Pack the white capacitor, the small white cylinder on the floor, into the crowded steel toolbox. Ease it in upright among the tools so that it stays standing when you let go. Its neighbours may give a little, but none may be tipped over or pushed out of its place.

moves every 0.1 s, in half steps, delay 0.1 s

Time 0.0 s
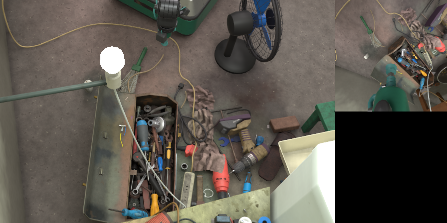C563 R520830486500600500585500448040e522777510

hold
R493506504500498500500
R484514509500496500500
R470526516500492500500
R458536523500488500500
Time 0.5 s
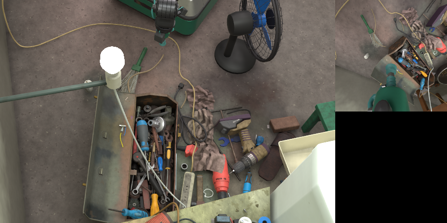C563 R517832487500600500586500449040e521778511

R443548528500482500500
R430558531500480500500
R425566529500478500500
R421570526500478500500
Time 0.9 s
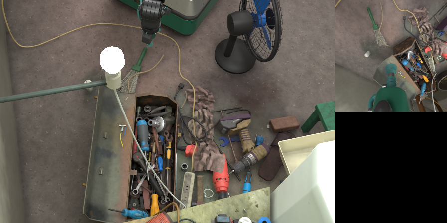C563 R507841492500600500591500459040e511786516

R421570522500478500500
R422568519501478502500
R421572517501476502500
R421572513500476500500
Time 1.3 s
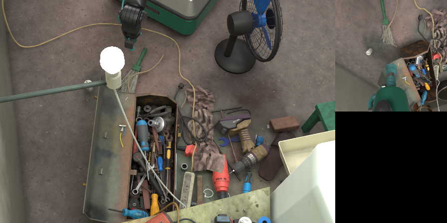C563 R488858497500600500597500476040e497799519

R422572510500478500500
R421574509500478500500
R425574504501478502500
R426578501501478502500
